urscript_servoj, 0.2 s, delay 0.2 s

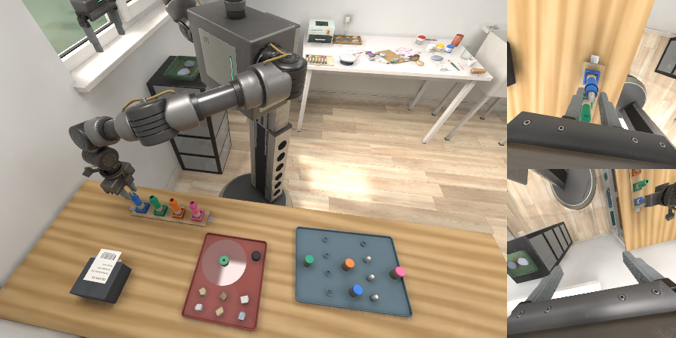R joints 158 25 -121 116 -74 54 -138, 390 -229 1351, 1 -9 -100, 79 61 -5, 110. L joints 89 -9 -117 52 -68 15 -76, 597 10 931, 0 0 -100, -77 -63 0, 28. Torso joints 825. Base. Camera 522 675 1646, -39 -50 -78, -78 63 -2
servoj([2.7595, 0.4430, -2.1092, 2.0305, -1.2957, 0.9406, -2.4161]) # right
rq_move(0) # right
servoj([1.5540, -0.1574, -2.0367, 0.9163, -1.1820, 0.2627, -1.3252]) # left
rq_move(190) # left
set_torso([0.825])
set_base([0.000, 0.000, 0.0000])

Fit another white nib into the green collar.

servoj([2.7603, 0.4430, -2.1081, 2.0316, -1.2955, 0.9412, -2.4144]) # right
servoj([1.6032, -0.1233, -1.9976, 0.9976, -1.2177, 0.2569, -1.2907]) # left
set_base([0.000, 0.000, 0.0004])
